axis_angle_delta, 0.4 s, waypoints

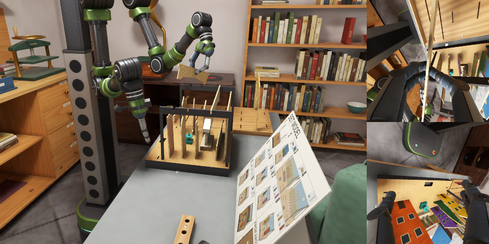R 315 -379 126, -1 56 -83, -35 77 53, 126, tips 0 -75 145, 12 74 146, -12 74 146. L 451 -32 266, -35 -20 -92, 89 -37 -26, 0, tips 0 8 144, 12 -6 146, -12 -6 146. Base. Camera 660 -1306 529, -19 91 -38, 98 21 0

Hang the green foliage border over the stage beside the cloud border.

right position: 0.0 0.0 0.0; index: 0.0 0.0 0.0; middle: 0.0 0.0 0.0
left position: 3.0 -15.9 3.7; rotation: 0.73 -0.30 0.61 15.1; thumb: 0.0 -2.4 -1.5; index: 0.0 2.0 -1.1; middle: 0.0 2.2 -1.2
base: 0.0 0.0 0.0
